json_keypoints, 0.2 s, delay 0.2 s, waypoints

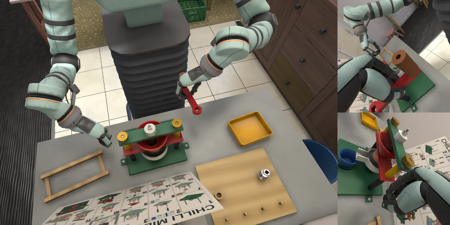R 438 -224 147, 0 1 -100, 64 76 1, 13, tips 13 25 104, 19 50 105, 3 52 105. L 384 59 206, 0 -1 -100, -1 100 -1, 13, tips 14 -25 104, 17 -51 105, 4 -50 105. Base. Camera 754 -83 734, -52 11 -85, 25 97 -3
{"right": {"points": [437.9, -224.8, 266.9, 427.6, -236.7, 146.8, 448.8, -211.6, 147.0], "thumb": [13.0, 25.4, 104.3], "index": [18.7, 49.7, 105.3], "middle": [3.1, 52.0, 104.6]}, "left": {"points": [384.1, 60.3, 325.8, 384.1, 75.1, 205.6, 384.5, 42.6, 206.0], "thumb": [14.5, -25.4, 104.2], "index": [16.5, -50.8, 105.4], "middle": [4.1, -50.3, 104.9]}, "base": [0.0, 0.0, 0.000]}

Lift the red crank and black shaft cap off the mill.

{"right": {"points": [417.0, -220.5, 187.3, 409.0, -226.2, 67.3, 425.6, -215.2, 67.3], "thumb": [15.1, 43.0, 98.3], "index": [17.3, 37.8, 100.5], "middle": [3.6, 46.1, 102.0]}, "left": {"points": [382.7, 76.5, 234.7, 382.2, 86.1, 114.7, 382.5, 65.7, 114.8], "thumb": [14.0, -41.7, 99.1], "index": [16.7, -39.2, 101.0], "middle": [3.7, -44.7, 102.4]}, "base": [0.5, -0.8, 0.000]}
